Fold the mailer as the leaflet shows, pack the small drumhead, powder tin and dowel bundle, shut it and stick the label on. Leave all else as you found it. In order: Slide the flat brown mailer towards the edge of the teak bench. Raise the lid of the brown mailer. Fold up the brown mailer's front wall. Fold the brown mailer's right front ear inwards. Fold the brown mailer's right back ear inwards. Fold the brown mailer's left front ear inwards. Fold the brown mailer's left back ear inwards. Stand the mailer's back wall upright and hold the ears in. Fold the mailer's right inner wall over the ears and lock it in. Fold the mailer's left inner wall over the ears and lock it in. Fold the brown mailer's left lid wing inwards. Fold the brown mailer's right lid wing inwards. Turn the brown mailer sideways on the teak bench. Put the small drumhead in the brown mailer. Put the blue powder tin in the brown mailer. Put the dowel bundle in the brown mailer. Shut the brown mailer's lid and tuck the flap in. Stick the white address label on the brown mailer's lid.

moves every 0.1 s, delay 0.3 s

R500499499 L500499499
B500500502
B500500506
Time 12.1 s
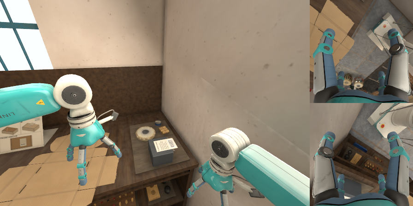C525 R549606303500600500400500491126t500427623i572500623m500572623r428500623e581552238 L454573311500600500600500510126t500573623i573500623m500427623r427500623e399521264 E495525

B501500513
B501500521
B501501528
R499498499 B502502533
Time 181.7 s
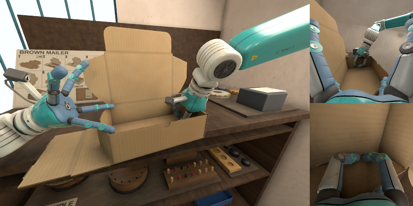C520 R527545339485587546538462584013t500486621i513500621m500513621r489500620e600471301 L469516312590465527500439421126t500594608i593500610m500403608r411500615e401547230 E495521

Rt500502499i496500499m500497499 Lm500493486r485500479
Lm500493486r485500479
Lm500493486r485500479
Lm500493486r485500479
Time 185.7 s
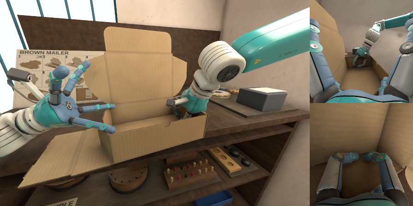C520 R528544340484585551535457583015t500483622i514500622m500512620r489500620e601472301 L470516312590466526500439421126t500594608i593500610m500403608r411500614e401547231 E495521

Lm500493486r486500480
Lm500493486r486500480
R506525502506506498500 Lm500493486r487500481
Lm500493486r487500481
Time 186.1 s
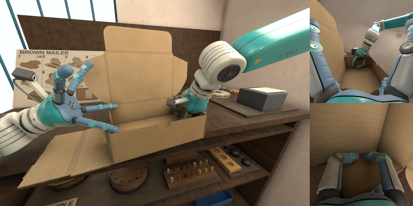C520 R528545340483585550536458583015t500483622i514500622m500512620r489500620e602472301 L472516312590465525498438422126t500594608i593500610m500403608r410500614e402547231 E495521

Lm500493486r487500480
Lm500493486r487500480
Lm500493486r487500480
Lm500493486r487500480
Lm500493486r487500480
Lm500493486r487500480
Lm500493486r487500480
Lm500493486r487500480
Lm500493486r487500480
R506525502505506500500 Lm500493486r487500480
R507524502504506502500 Lm500493486r487500480
R507523502504506503500 Lm500493486r487500480
R507522502503506503500 Lm500493486r487500481
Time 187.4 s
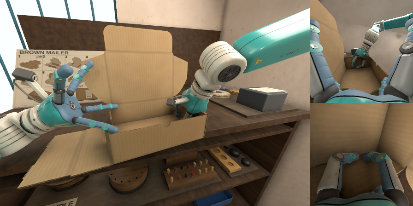C520 R528545340483585550537458583015t500484622i514500622m500512620r489500620e602472300 L472516312590465525498438422126t500594608i593500610m500403608r410500613e402547231 E495521

R507522502503505503500 Lm500493486r487500481
R507521503503504503500 Lm500493486r486500481
L501512501m500492486r486500481
Lm500492486r486500481
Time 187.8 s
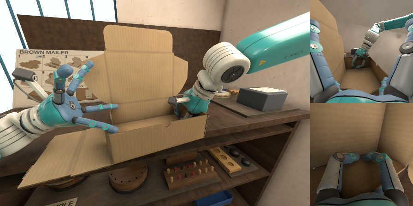C520 R528545340478585549541462583014t500485621i514500622m500512620r489500620e604473299 L472516312590465525497438422126t500594608i593500610m500404608r410500614e402547231 E495521

R507520503504503500500 Lm500492486r486500481
Lm500492486r486500481
Lm500492486r486500481
Lm500492486r486500481
